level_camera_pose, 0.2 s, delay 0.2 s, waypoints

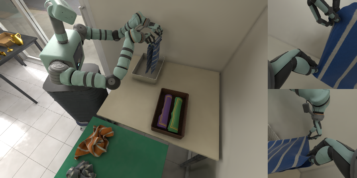R 95 505 783, 56 83 7, 45 -37 81, 0, tips 6 35 103, 18 37 103, 2 47 106. L 165 516 910, 55 84 1, -72 47 51, 0, tips 12 -32 105, 18 -43 106, 4 -43 106. Base. Camera 838, -5 79 61, 100 7 0
R524626446556583507545463581000t500500500i500500500m500500500 L541629477555584501428547551000t500500500i500500500m500500500 B500500500

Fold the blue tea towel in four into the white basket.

R533630441561579506542461582000t512535478i496478485m503484492 L550632474561580501430552549000t504476489i499517492m500509495
